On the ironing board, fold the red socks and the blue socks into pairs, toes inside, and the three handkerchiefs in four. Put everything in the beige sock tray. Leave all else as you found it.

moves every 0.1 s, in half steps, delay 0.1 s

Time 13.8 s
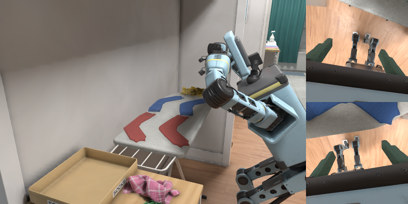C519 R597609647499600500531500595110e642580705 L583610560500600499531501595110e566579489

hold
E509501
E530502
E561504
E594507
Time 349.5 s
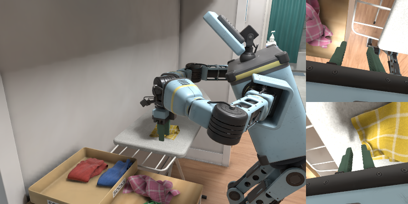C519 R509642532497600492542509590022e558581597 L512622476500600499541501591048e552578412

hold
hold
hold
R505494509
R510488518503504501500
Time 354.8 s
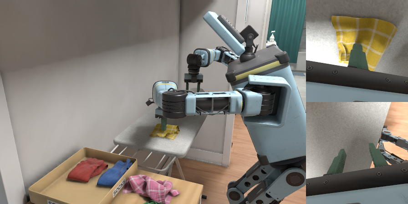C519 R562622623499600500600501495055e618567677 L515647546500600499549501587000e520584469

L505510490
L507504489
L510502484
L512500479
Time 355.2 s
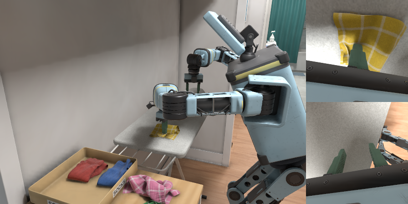C519 R562622623499600500600501495055e618567677 L516651543500600499549501587000e521584467

L517500474
L519502469
L521502468
L519502469
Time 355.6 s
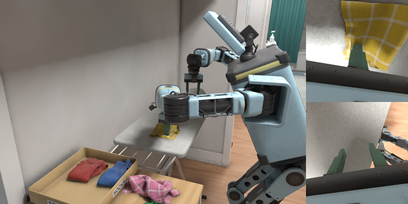C519 R562622623499600500600501495055e618567677 L518651538499600499549501587000e522584461

L517502474
L514502477
L511502482
L508498487500500500510
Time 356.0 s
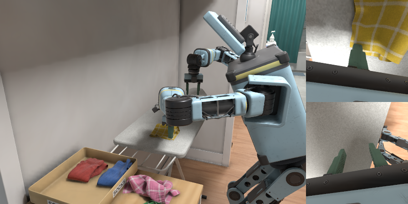C519 R562622623499600500600501495055e618567677 L523651531499600500549501587000e523585455

L503482497500500500508
L499464504498500501510
L499458509e497472511
L497462511498500501504
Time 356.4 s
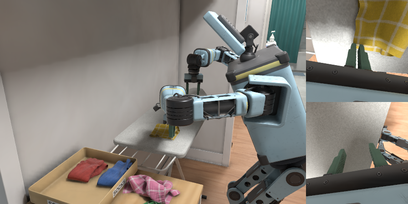C519 R562622623499600500600501495055e618567677 L524647530499600499549501587010e524583454

L497476518498500501500
L496490526498500501509
L494496542498500501500
L495496552496500501511
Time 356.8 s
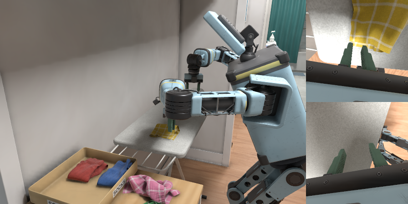C519 R562622623499600500600501495055e618567677 L523642534498600498549503587023e522579459

L494496561
L494496567499500503509
L493496563497500503500e496490568
L495496556496500501504
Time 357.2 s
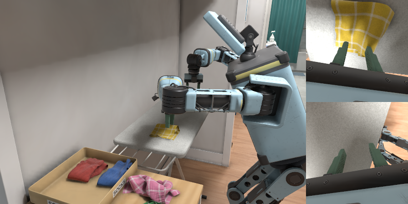C519 R562622623499600500600501495055e618567677 L522641547498600496549505587043e520579473

L495496545
L498498532
L497498516501500502500
hold
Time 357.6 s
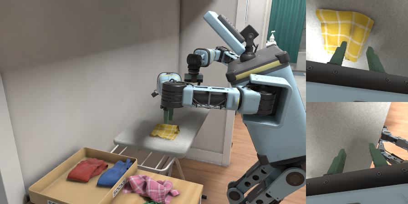C519 R562622623499600500600501495055e618567677 L521640557497600494549507587047e520578484

L500500500
hold
L500502500
L499508498
L499514498
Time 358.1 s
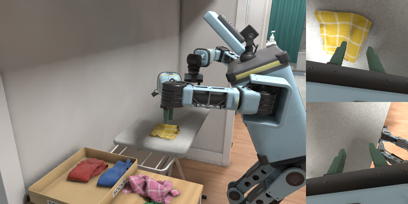C519 R562622623499600500600501495055e618567677 L520640558496600494548507587047e520578484

L499520498
L499526498
L502530499
L503530503
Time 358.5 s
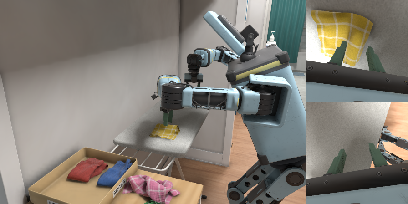C519 R562622623499600500600501495055e618567677 L520644557496600494548507587047e520580484

L506524513
L510518520
L510512518
L506506513
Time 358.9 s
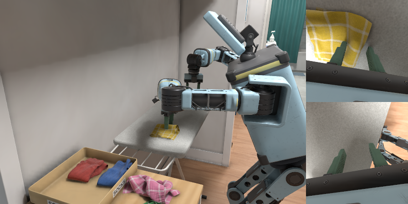C519 R562622623499600500600501495055e618567677 L522650560496600494548507587047e521584487

hold
L501500502
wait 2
L500502500
L500504500
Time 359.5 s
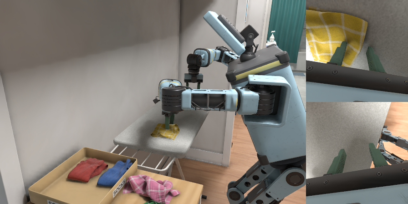C519 R562622623499600500600501495055e618567677 L523651561496600494548507587047e521584489

L499506498
L500506500
L500506500
L500506500
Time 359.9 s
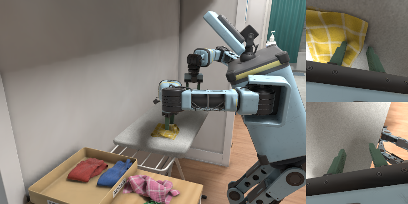C519 R562622623499600500600501495055e618567677 L523652561496600494548507587047e521585489

L500506500
L499506498
hold
hold
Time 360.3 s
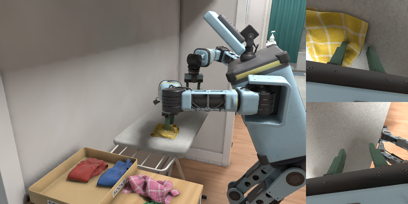C519 R562622623499600500600501495055e618567677 L523652561496600494549507587047e521585489

hold
R498500501
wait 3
L499506498498500501494
L499506496
L496506493498500501488
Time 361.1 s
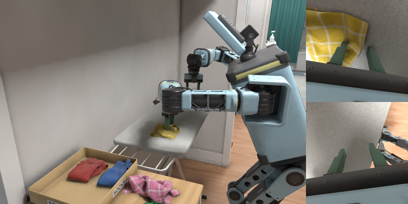C519 R562622623499600500600501495055e618567677 L523652561497600494549506587042e521585488

L495506491
L494506489498500501494
L494506489
L495506491498500501494
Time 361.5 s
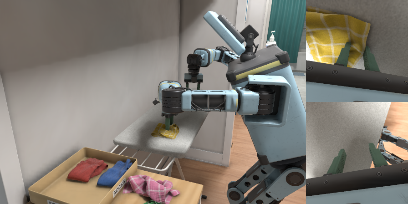C519 R562622623499600500600501495055e618567677 L522652561497600494549506587031e521586488

L495506491
L495504491498500501493
L495506491
L496506495500500500494
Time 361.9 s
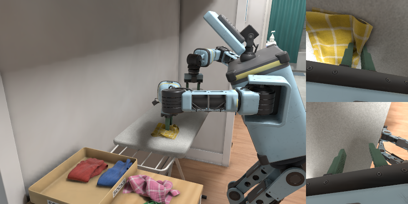C519 R562622623499600500600501495055e618567677 L521652559497600494548507587018e521585486

L496506493
L495506491500500500495
L495506491
L495506491498500501495
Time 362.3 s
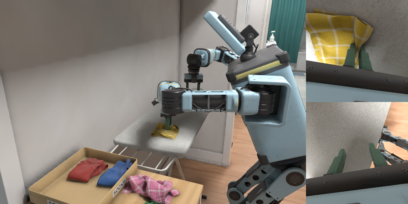C519 R562622623499600500600501495055e618567677 L521652558496600494549507587009e520585485

L497506490498500501495
hold
L499506496499500498500
L499506496
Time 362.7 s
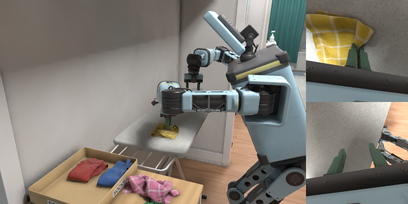C519 R562622623499600500600501495055e618567677 L520652557496600494549507587005e520585484

L501506496500500500490
hold
hold
hold
L499494498
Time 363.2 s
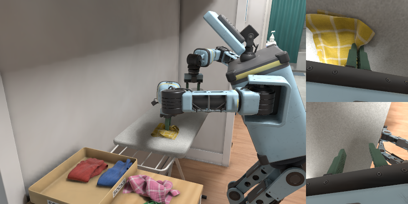C519 R562622623499600500600501495055e618567677 L520652557496600494549507587004e520585484

L499486496
L498478494
L498474492499500498500
L496468493
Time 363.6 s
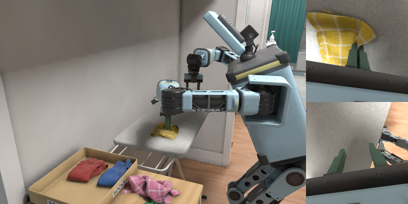C519 R562622623499600500600501495055e618567677 L520649556496600494549507587003e520584483

L496464493
L495460491498502501500
L492454488498504501500
L490446482498506501500
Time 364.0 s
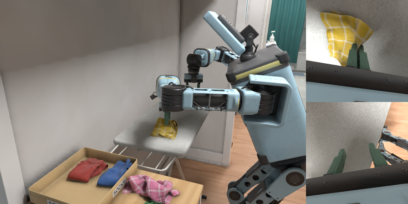C519 R562622623499600500600501495055e618567677 L519643555497600494549507587003e520580481

L487438479498510501500e503462482
L485434473496512501500e504458480
L483432467496514501500e506462471
L479442460497516503500
